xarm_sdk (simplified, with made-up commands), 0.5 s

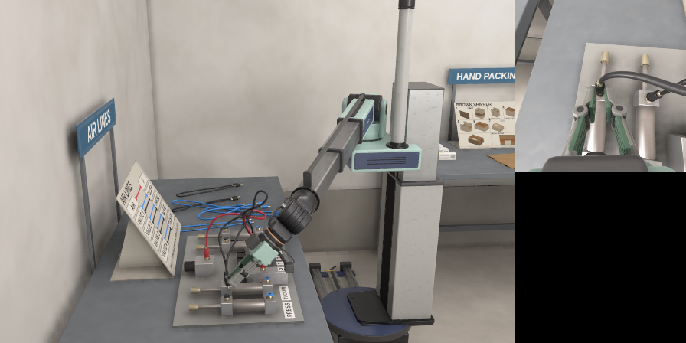R 627 949 925, 71 10 -70, 14 -99 0, 12. Base. Camera 632 2211 1591, -5 -96 -28, -100 6 -1
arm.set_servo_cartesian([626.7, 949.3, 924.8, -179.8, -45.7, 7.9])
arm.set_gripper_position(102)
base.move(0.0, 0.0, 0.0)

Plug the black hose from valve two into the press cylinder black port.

arm.set_servo_cartesian([632.7, 949.8, 915.4, -179.9, -45.9, 8.0])
arm.set_gripper_position(0)
base.move(0.0, -0.1, 0.0)
